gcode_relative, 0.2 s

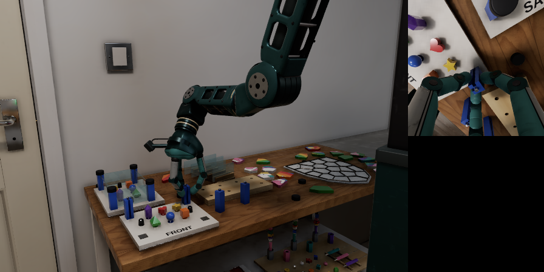R 429 67 57, -1 1 -100, 34 -94 -1, 18, tips 0 -17 152, 14 8 152, -16 9 152. Base. Camera -234 516 381, 77 -60 -22, -62 -78 -3

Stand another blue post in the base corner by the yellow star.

G91 G1 X0.8 Y-0.3 Z-0.9 A0.0 B0.0 C0.0 S21.2
M100 (thumb) 0.0 -3.4 1.1
M100 (index) 3.3 2.5 1.2
M100 (middle) -4.2 2.4 1.3
